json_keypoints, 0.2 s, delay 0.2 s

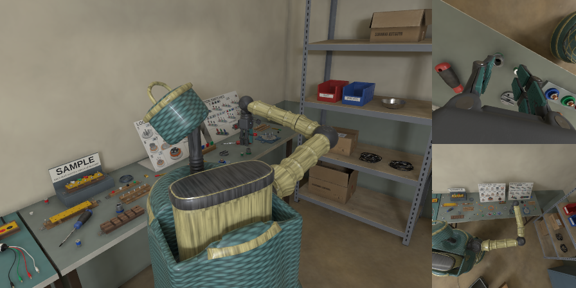R 675 -551 89, -1 1 -100, -51 86 1, 47. Base. Camera -663 253 735, 84 -38 -39, -43 -90 -6
{"arm": {"points": [675.4, -552.5, 208.8, 691.7, -580.4, 88.5, 657.3, -522.5, 89.2]}, "base": [0.0, 0.0, 0.000]}

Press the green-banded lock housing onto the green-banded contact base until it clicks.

{"arm": {"points": [680.0, -568.1, 186.6, 697.5, -596.7, 66.5, 663.4, -538.6, 66.7]}}
